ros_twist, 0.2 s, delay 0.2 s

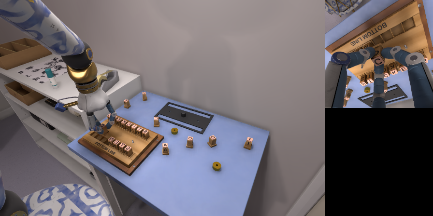R 378 187 100, 0 0 -100, 86 51 0, 15, tips 0 -16 147, 12 7 145, -15 9 147. Base. Camera 131 -263 510, 64 49 -60, 57 -82 -6

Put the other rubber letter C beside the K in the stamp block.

twist: {linear: {x: -0.001, y: 0.000, z: -0.038}, angular: {x: 0.00, y: 0.00, z: 0.00}}
gripper: {position: 0.001}
thumb: {thumb_x: 0.000, thumb_y: 0.000, thumb_z: 0.000}
index: {index_x: 0.009, index_y: 0.004, index_z: 0.003}
middle: {middle_x: -0.007, middle_y: 0.006, middle_z: 0.004}
cmd_vel: {linear: {x: 0.000, y: 0.000}, angular: {z: 0.00}}
